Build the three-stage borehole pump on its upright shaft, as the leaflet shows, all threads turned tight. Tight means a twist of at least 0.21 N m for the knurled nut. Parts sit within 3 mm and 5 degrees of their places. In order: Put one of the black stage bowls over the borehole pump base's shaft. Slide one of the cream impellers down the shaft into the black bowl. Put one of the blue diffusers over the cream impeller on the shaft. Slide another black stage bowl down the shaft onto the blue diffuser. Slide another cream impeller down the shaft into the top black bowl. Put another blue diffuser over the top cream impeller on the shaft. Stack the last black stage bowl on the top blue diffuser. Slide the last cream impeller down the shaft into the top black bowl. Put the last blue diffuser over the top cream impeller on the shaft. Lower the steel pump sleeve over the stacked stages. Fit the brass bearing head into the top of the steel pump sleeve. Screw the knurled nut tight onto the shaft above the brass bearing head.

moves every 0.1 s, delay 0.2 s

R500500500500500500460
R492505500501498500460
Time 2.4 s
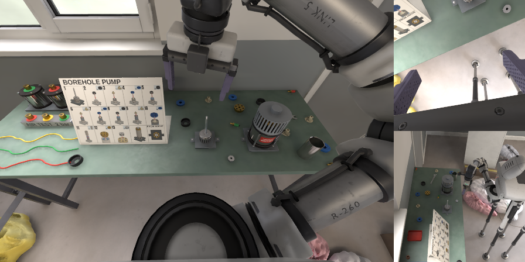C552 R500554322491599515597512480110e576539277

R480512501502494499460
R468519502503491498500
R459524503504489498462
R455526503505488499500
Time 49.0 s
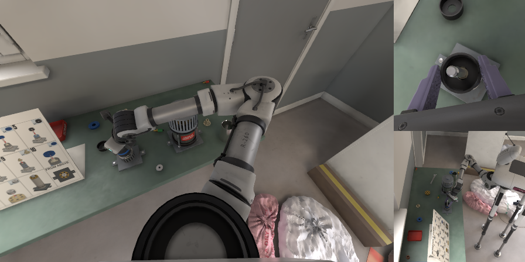C552 R423625331449583523542500591050e541562326

hold
hold
R501498500
R507486499
R514473500500501499500
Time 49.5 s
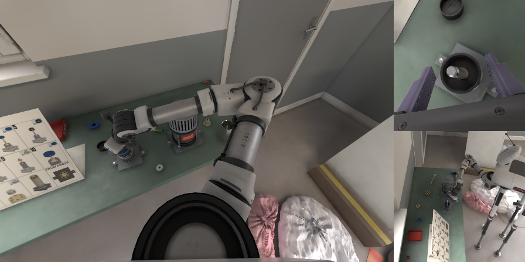C552 R423625331449583523542500591068e541562326

R522464507500502499500
R527461516499503499500
R531466527499503499500
R532473536500503499500
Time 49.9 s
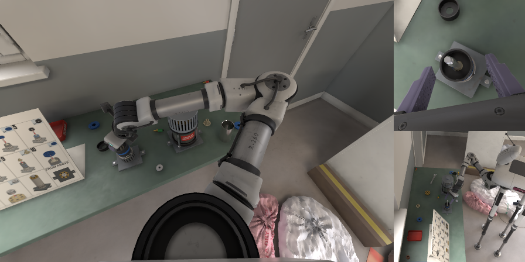C552 R428616332450583524544500590068e547556321

R532478540500504499500
R533480540499504499500
R536482539499505499500
R539484538499506498500
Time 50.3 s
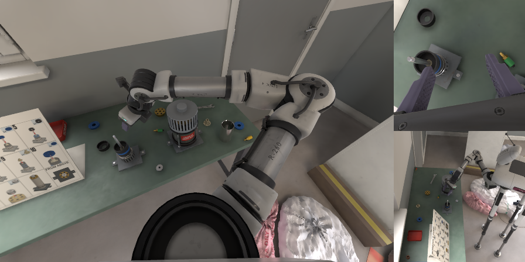C552 R442603346452584526548500588068e558553312

R541487536499507498500
R543490533499508498500
R547493530499509498500
R549495528498509497500
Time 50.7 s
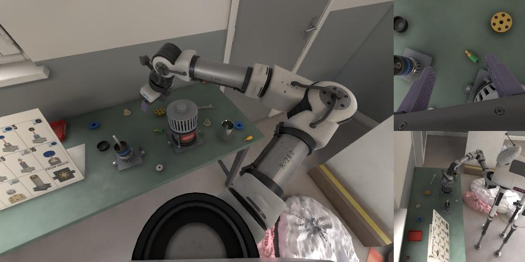C552 R458596362456585528555501583068e565554306

R550497526498510497500
R551499525498511497500
R552503524498511497500
R551509522498511497500
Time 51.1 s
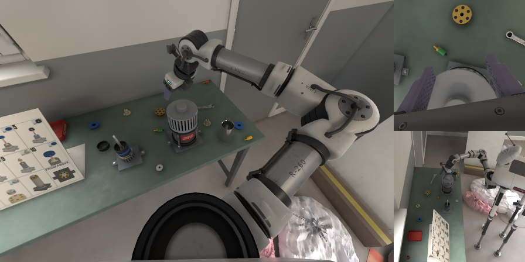C552 R479593375463588532566501575068e570554299

R547520519497511497500
R543530516497511497500
R533541510498509498500
R524548504499508499500
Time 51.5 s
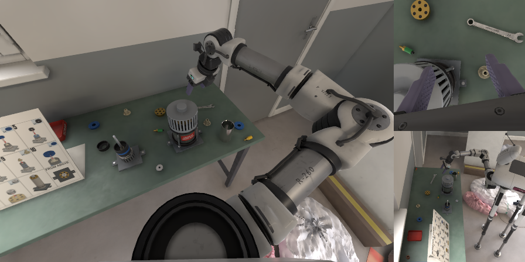C552 R501597384472590533578500563068e574555294

R514552499499506499500
R507552496499505499500
R503544496499504499500
R502533497
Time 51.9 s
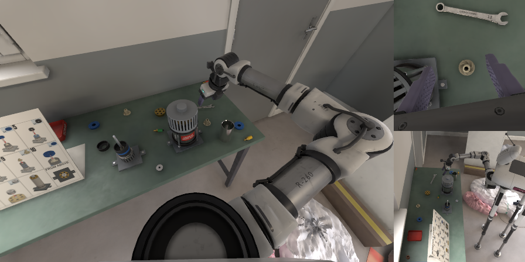C552 R512617386478592534585500553068e577563292

R500518498500501499500
hold
hold
hold
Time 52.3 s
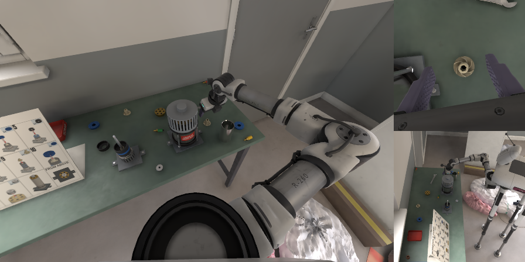C552 R513632385480592534587500550068e578568292

hold
hold
R501502500500496500467
R501505500500491500500
R500508500500487501500
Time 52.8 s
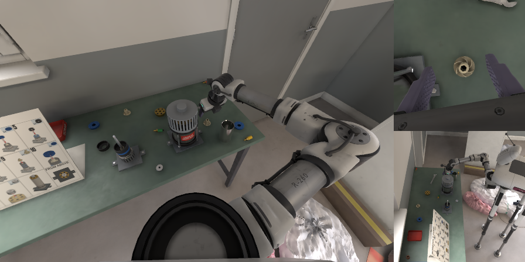C552 R513632385481592534587500550068e578568293

R499509499499485501500
R500510499500484500500
R500510499500484500500
R500510499500484500500
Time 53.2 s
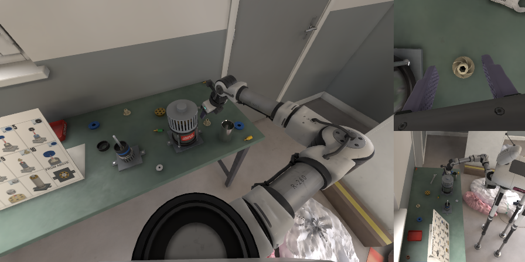C552 R513635385475592530577501564051e578572292

R500511499500484500500
R500513499500485500500
R500514499500487500500
R500513499500490500500
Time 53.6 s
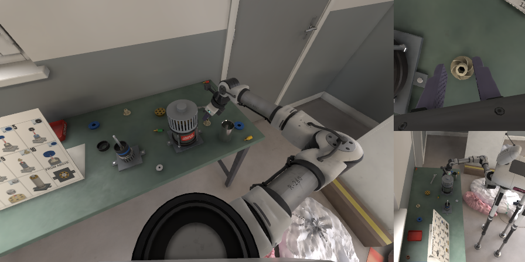C552 R513639385468592523559500581035e578577293

R499511499500493500500
hold
R500502500
hold
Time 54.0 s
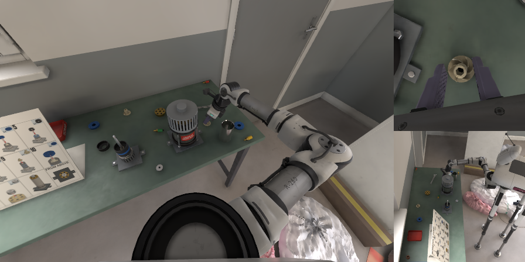C552 R513644384465592518545500589035e577582295

hold
R500500500500500500465
hold
hold
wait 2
